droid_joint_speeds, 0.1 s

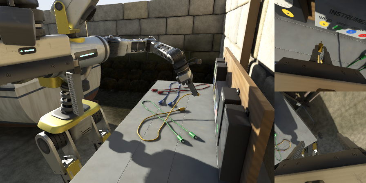R joints 116 71 -87 101 -75 115 -134, 380 -370 292, 0 0 -100, -21 -98 0, 110. L joints 74 76 -83 119 57 -68 59, 463 347 91, 49 9 -87, 18 -98 0, 14. Torso joints 428. Base. Camera 619 -491 422, -47 80 -36, 87 49 -4

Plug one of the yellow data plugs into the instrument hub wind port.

[0.00, 0.00, 0.00, 0.00, 0.00, 0.00, 0.00, 0.00, -0.03, -0.01, -0.02, -0.11, 0.03, 0.11, -0.16, 1.00, 0.000, 0.000, 0.000, 0.00]
